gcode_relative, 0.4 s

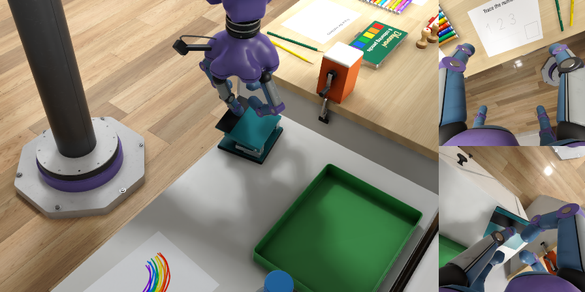R 731 -421 73, 0 0 -100, 49 87 0, 14, tips 0 0 179, 34 0 132, 0 34 132, -34 0 132. L 736 258 92, 0 0 -100, 0 -100 0, 195, tips 0 110 179, 110 0 179, 0 -110 179, -110 0 179. Camera 882 -1129 720, -18 67 -72, 96 27 1

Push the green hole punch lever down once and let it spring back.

T1 G91 G1 X-1.4 Y0.4 Z-10.1 A0.0 B0.0 C0.0 S14.2
